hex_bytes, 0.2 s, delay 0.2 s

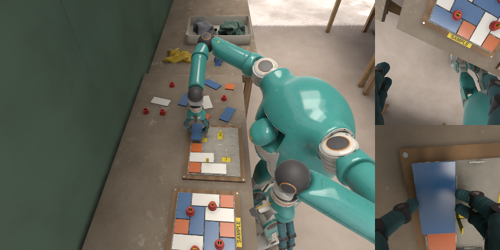R 0 947 873, 1 100 0, 99 -1 -10, 50, tips 0 -35 145, 12 32 147, -12 32 146. L 200 710 295, 0 100 0, -29 0 96, 126, tips 0 75 145, 12 -74 147, -12 -74 147. Base. Camera 995, -4 72 69, 100 5 0

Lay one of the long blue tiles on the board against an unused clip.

7DE813845800800800B84800800800800800800800800800800800800800800800000800800800800800800800800800800800800
